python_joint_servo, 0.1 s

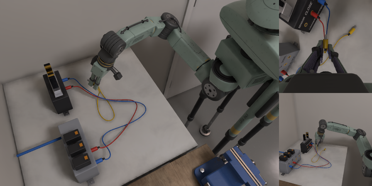R joints 74 104 -69 104 92 -94 81, 732 -191 116, 32 -13 -94, -74 -65 -17, 13. Torso joints 579. Base. Camera 804 406 877, -25 -52 -81, -93 35 7
arm.servo_j([1.300, 1.810, -1.209, 1.808, 1.609, -1.643, 1.421])
arm.gripper.move(0.013)
torso.move(0.579)
base.move(0.000, 0.000, 0.000)

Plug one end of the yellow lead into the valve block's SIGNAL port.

arm.servo_j([1.248, 1.804, -1.191, 1.852, 1.619, -1.646, 1.227])
arm.gripper.move(0.000)
